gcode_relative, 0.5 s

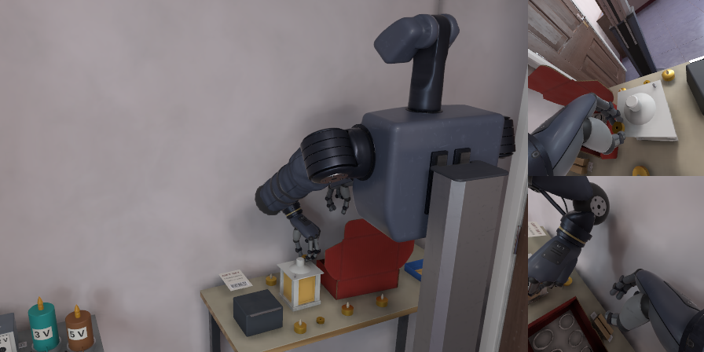R 555 -84 1041, 0 0 -100, 91 42 0, 29, tips 15 25 125, 24 69 126, 6 69 125, -10 40 66, -21 39 60. L 496 65 915, 0 0 -100, 87 50 0, 15, tips 15 -32 124, 24 -60 125, 6 -63 125, -10 -42 56, -22 -41 51. Camera -878 738 1721, 88 -34 -33, -36 -93 0

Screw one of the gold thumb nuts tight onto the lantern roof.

T1 G91 G1 X0.0 Y0.0 Z0.0 A0.0 B0.0 C0.0 S29.3
T2 G91 G1 X-0.3 Y-1.3 Z2.4 A0.0 B0.1 C11.1 S18.6
T2 M100 (thumb) 1.4 16.8 5.1
T2 M100 (index) 2.1 -11.3 2.8
T2 M100 (middle) 1.2 -11.8 3.7
